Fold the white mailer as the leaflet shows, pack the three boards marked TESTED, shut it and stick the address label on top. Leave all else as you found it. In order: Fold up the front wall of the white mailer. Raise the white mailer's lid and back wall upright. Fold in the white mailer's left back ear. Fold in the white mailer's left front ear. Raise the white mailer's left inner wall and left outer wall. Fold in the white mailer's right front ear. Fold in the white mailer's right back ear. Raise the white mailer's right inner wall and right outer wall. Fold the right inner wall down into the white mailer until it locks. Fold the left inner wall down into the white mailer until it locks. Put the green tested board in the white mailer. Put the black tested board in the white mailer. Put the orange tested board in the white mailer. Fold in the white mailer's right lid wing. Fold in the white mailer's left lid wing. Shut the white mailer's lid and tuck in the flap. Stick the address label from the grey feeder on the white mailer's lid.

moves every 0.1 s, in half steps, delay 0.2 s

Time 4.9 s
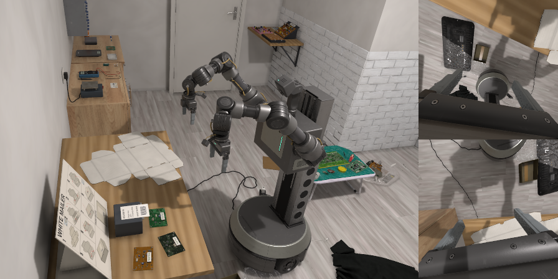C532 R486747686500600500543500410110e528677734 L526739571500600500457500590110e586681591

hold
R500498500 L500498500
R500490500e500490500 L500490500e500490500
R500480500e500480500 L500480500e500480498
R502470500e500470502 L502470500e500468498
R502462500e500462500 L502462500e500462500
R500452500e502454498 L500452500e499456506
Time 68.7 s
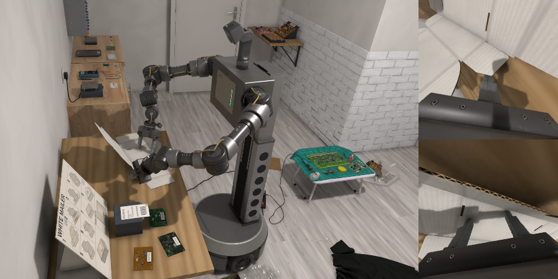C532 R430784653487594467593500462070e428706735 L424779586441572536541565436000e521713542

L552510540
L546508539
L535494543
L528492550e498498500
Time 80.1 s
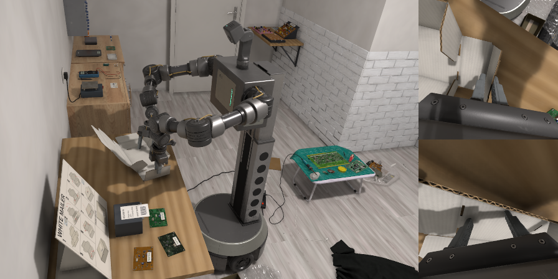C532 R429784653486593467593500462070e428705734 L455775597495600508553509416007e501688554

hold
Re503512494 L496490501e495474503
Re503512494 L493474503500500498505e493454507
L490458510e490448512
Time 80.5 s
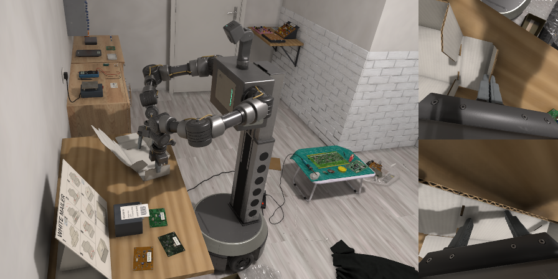C532 R429784653486593467593500462070e428705734 L454775597494600508553510416002e501688554

L485454518498500498500
L479456527e478458531
L476460532498500498500e478456533
L471466538e474458542
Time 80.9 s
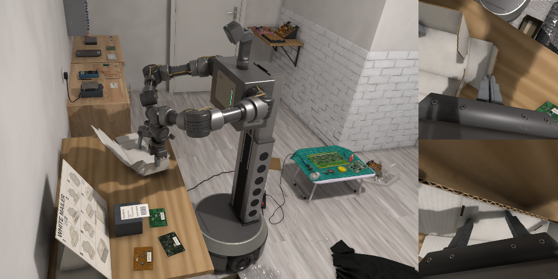C532 R429784653486594467593500462070e427705734 L453766599495600507553508416002e499679556

L470474543500500500500e474472542
L467482547500500500500e474476546
L465490547e473480550
L467498547e476488546
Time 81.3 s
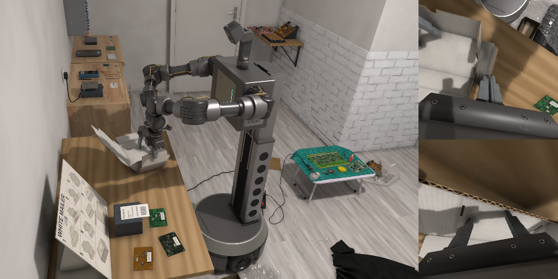C532 R429784653486594467593500462070e427705734 L449759606498600504554505416002e494670564

L470506541502500502500
L479510527
L490510510502500502510
L496508499502500502508
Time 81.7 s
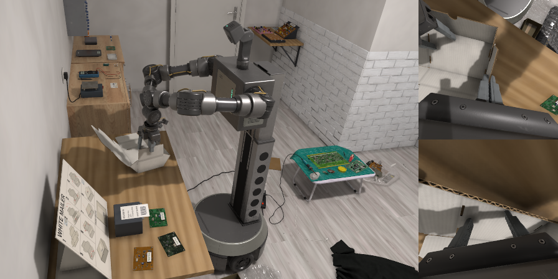C532 R429784653486593467593500462070e427705734 L444756614498600504554504416002e489666574

L499506496500500502521
L499504492
L502496490500500500523
L504486487
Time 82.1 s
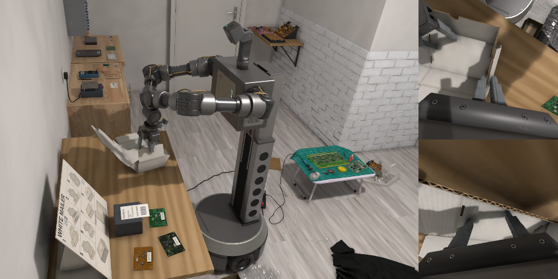C532 R429784653486593467593500462070e427705734 L444757614497600504553505416010e489667574

L507476483502500500511
L510464475
R501520504502500498495 L511460473500496498505
R500484512 L499480492500476498500
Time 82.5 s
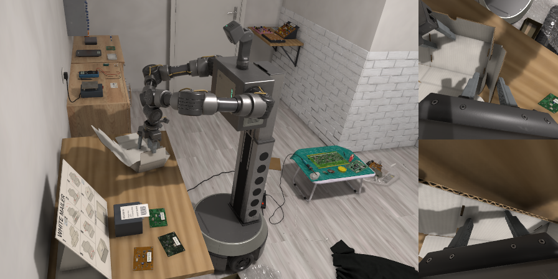C532 R429784653486593467593500462070e427705734 L445753612497600505553506416040e491665571

R500442524502496500500 L487508514503452496504e492504513
R499412528499482504495 L483526527503440496500e482518523
R502412535501462508500 L485526530503436496504e479524525
R508434534500444514495 L485526530503436496500e479530525
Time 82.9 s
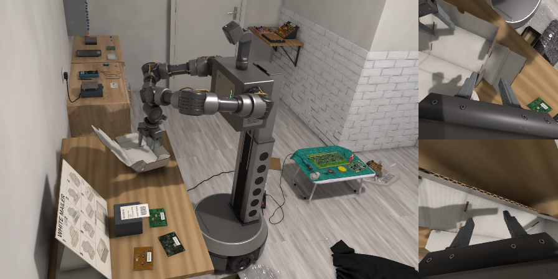C532 R429777656487594467593500464061e427702736 L445750610497600505571506429049e493662570

R509460530499434516500 L483526527505438497505e483516525
R510478526499430516495 L481528527505436497500e483518527
R508484526499428518500 L481526527502436498504e483524525
R512490526499426518495 L485528528502436498500e484534522
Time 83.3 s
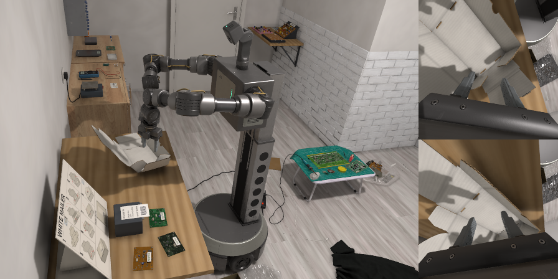C532 R431765663492593463599510503051e426693746 L442756617497600506594505467058e489667575

R512492524499428518500 L485526528502438498504
R512494524499428516495 L483528527505438497500
R512496524499428518500 L481532527505436497504e487524528
R510496526497428518495 L483544527503440496500e487524530
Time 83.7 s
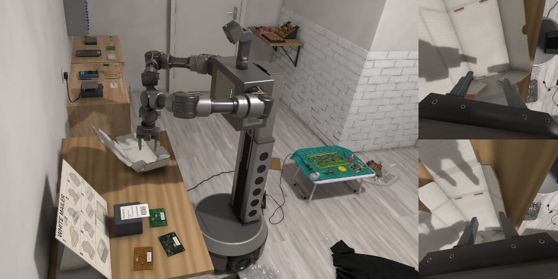C532 R433763668501592460580523556041e427690756 L438762623496600507599503517066e485674581

R510496526497428518500 L483550525502448498500
R510496526499428518495 L488556520502464498500
R512498526499428518500e502482511 L494560511502482500500
R512500526497428518495 L497558504500494500500
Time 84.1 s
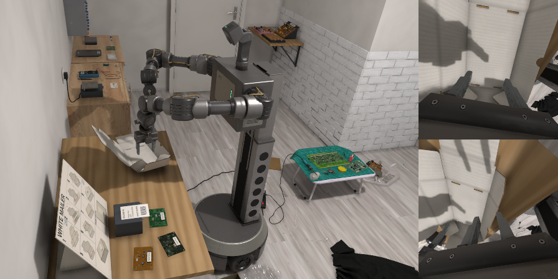C532 R435762673509591461545532583031e428689760 L434770628496600507587500549070e483679586

R509502528495428517500 L498552502
R510510534491428515495 L499540504
R508516538485432514500 L500528502
R507530540476446508495 L500518500
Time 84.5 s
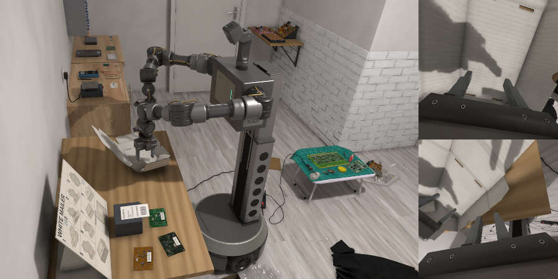C532 R437762679516592465494537593021e429687763 L434781629496600507585500553070e481688589

R505542540467460500500 L500516500
R503552539465472492495 L500512500
R498554534465480490500 L500512500
R483552513475488493497 L500516500
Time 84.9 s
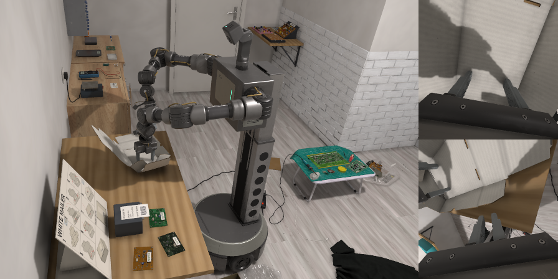C532 R438769687527586456462551577011e433692773 L434785629496600507585500553069e481691590

R470546495486494498500e500526490 L500520500
R474530485494498499497e491510480
R485514491
hold
